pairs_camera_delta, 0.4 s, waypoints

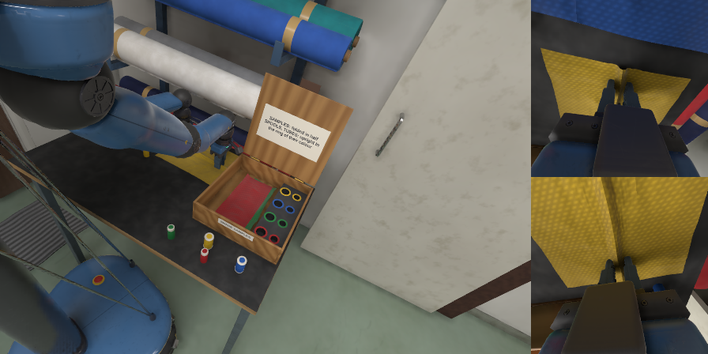R -200 -57 1101, -22 71 67, 41 -55 72, 20. L -374 -145 1138, -22 71 66, 42 -55 73, 19. Base. Camera 753, 22 -71 -67

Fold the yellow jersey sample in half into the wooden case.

R: position x=+0 y=+1 z=+2 rotation rx=+0.4 ry=-0.1 rz=+0.0 grip=-9 | L: position x=-1 y=+1 z=+1 rotation rx=+0.4 ry=+0.6 rz=+0.3 grip=-9 | base forward=+0 left=+0 turn_left=+0.0
